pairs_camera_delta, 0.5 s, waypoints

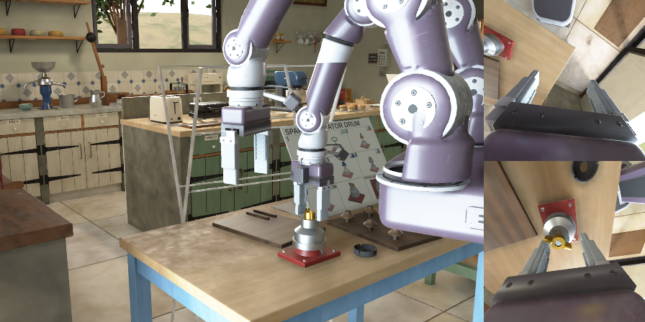R 166 122 1214, 2 98 18, 62 13 -77, 60. L 10 20 943, 1 98 20, -55 17 -82, 94. Base. Camera 1315, -1 -98 -20

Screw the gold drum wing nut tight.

R: position x=-4 y=+0 z=+12 rotation rx=+0.3 ry=+0.2 rz=+0.0 grip=+1 | L: position x=+1 y=-1 z=+0 rotation rx=+0.0 ry=+0.0 rz=+0.1 | base forward=+0 left=+0 turn_left=+0.0
